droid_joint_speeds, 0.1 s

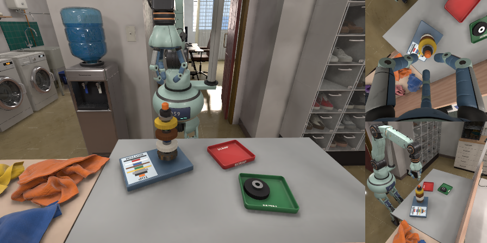R joints 4 13 86 1 73 -29, 482 -29 327, 0 0 -100, 90 43 0, 38, tips 0 -27 145, 23 14 145, -24 14 145. Torso joints 262. Base. Camera 1068 13 480, -89 1 -46, 1 100 0

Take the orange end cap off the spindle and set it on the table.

[0.01, 0.09, 0.02, 0.00, -0.11, 0.63, 0.72, 0.000, -0.035, 0.016, 0.054, 0.030, 0.016, -0.054, 0.030, 0.016, 0.000, 0.000, 0.000, 0.00]
